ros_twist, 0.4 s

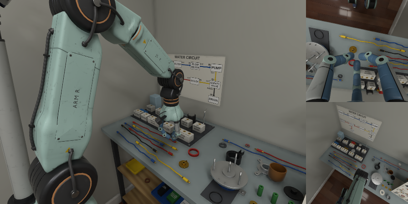R 382 -26 197, 0 -1 -100, 44 90 0, 12, tips 0 -16 146, 11 6 145, -11 6 145. Base. Camera -95 -354 590, 69 62 -38, 65 -76 -5

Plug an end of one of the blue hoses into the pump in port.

twist: {linear: {x: 0.000, y: 0.000, z: 0.000}, angular: {x: 0.00, y: 0.00, z: 0.00}}
gripper: {position: 0.021}
thumb: {thumb_x: 0.000, thumb_y: 0.000, thumb_z: 0.000}
index: {index_x: 0.000, index_y: 0.000, index_z: 0.000}
middle: {middle_x: 0.000, middle_y: 0.000, middle_z: 0.000}
cmd_vel: {linear: {x: 0.072, y: 0.159}, angular: {z: -0.075}}
